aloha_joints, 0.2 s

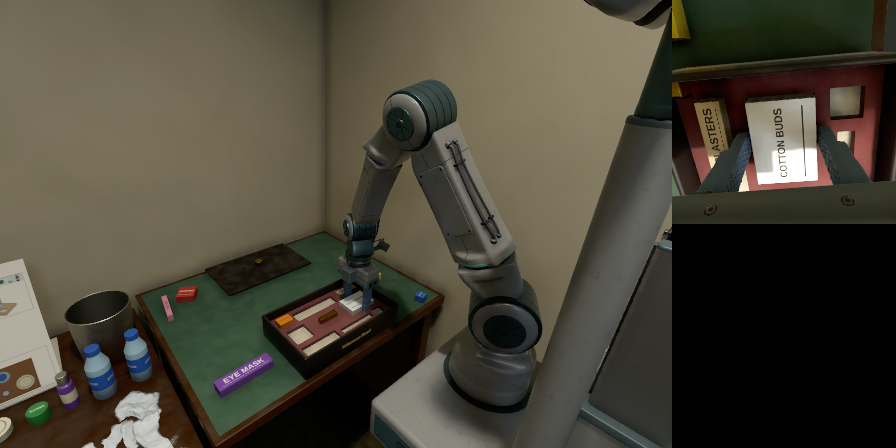R joints -28 26 -30 131 27 29 66, 429 9 55, 0 0 -100, -100 -1 0, 61. Torso joints 448. Base. Camera -130 566 638, 69 -59 -41, -64 -77 2
[-0.483, 0.445, -0.528, 2.290, 0.469, 0.507, 1.144, 0.56, 0.448, 0.000, 0.000, 0.000]

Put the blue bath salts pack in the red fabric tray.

[-0.498, 0.422, -0.550, 2.291, 0.446, 0.527, 1.160, 0.63, 0.449, 0.000, 0.000, 0.000]
